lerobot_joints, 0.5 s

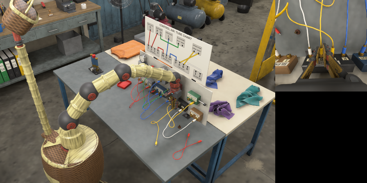R joints 26 42 19 57 1 56 -14, 733 -332 96, 8 -2 -100, 22 98 0, 11. Torso joints 169. Base. Camera -584 -1046 1394, 61 50 -61, 62 -78 -2
{"j1.pos": 25.7, "j2.pos": 42.1, "j3.pos": 19.5, "j4.pos": 56.9, "j5.pos": 1.2, "j6.pos": 56.4, "j7.pos": -13.8, "grip.pos": 8, "t1.pos": 168.6, "forward.pos": 0.0, "left.pos": 0.0, "turn_left.pos": 0.0}

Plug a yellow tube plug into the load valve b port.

{"j1.pos": 25.8, "j2.pos": 40.5, "j3.pos": 20.3, "j4.pos": 58.5, "j5.pos": 1.4, "j6.pos": 54.7, "j7.pos": -14.0, "grip.pos": 0, "t1.pos": 168.6, "forward.pos": 0.2, "left.pos": -0.1, "turn_left.pos": 0.0}
